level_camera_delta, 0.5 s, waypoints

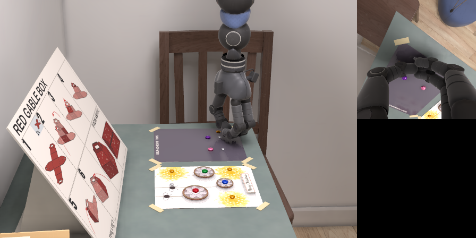R 138 611 1237, 0 100 0, 55 0 -84, 0, tips 0 -8 157, 15 6 159, -15 5 158. Base. Camera 1426, 0 42 91, 100 -1 0

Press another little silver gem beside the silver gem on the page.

R495494496t500500501i500500500m500501501 B500500500
